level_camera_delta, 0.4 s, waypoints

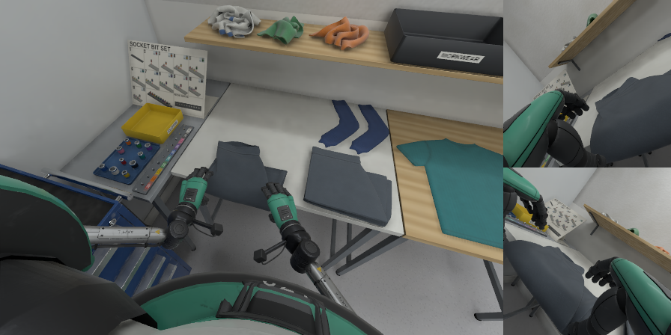R 54 600 315, -17 79 58, -21 -61 76, 77, tips 15 1 124, 21 93 125, 4 93 125, -13 94 122, -28 95 107. L -151 593 372, 8 79 60, -11 61 -79, 77, tips 15 -1 125, 21 -93 126, 4 -93 126, -12 -93 122, -28 -94 107. Base. Head 15 52. Camera 1462, 0 79 61, 100 0 0

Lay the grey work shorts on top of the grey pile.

R495516503509504501505t500497500i500502500m500502500r500502500l500502499 L498512505510497499503t500502500i500498500m500499500r500499500l500499499 B500500500 E501500
